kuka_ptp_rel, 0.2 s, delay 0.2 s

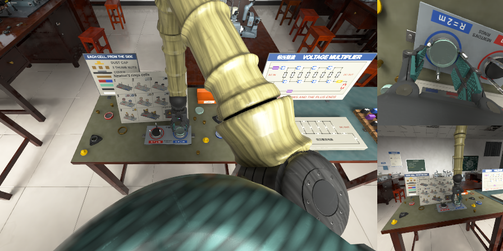R joints 117 12 -8 114 23 -3 0, 592 -361 34, 0 0 -100, 61 79 0, 66. Torso joints 808. Base. Head -38 54. Camera 108 -46 833, 47 -36 -81, -62 -79 0

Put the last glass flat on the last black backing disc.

PTP_REL {A1 4.14, A2 -1.13, A3 -1.53, A4 2.11, A5 -0.18, A6 -2.25, A7 0.30}
